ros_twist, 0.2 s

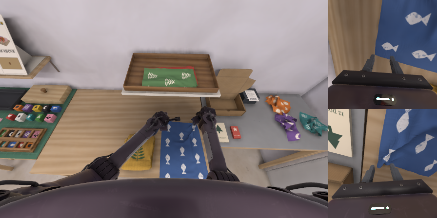R 553 -234 869, 25 2 -97, -33 94 -7, 45. L 545 -8 868, 36 -9 -93, -93 0 -36, 44. Base. Head 0 55. Camera 128 -1 1644, 57 0 -82, 0 -100 0

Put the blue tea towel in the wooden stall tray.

right_twist: {linear: {x: -0.055, y: -0.005, z: 0.007}, angular: {x: -0.16, y: 0.12, z: 0.57}}
right_gripper: {position: 0.045}
left_twist: {linear: {x: -0.056, y: 0.004, z: 0.007}, angular: {x: -0.05, y: 0.20, z: -0.03}}
left_gripper: {position: 0.044}
cmd_vel: {linear: {x: 0.000, y: 0.000}, angular: {z: 0.00}}
head: {pan: 0.00, tilt: 0.00}
